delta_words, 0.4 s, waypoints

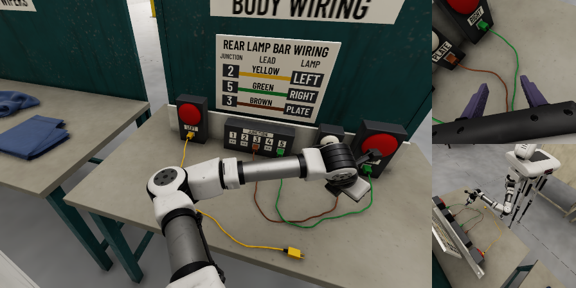R 377 482 401, 54 78 31, 51 0 -86, 60. Base. Camera 604, 0 62 79, 100 0 0

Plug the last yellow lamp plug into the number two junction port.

R left 125 down 12 near 82 tipnear 1 cw 27 tipleft 2 B500500500
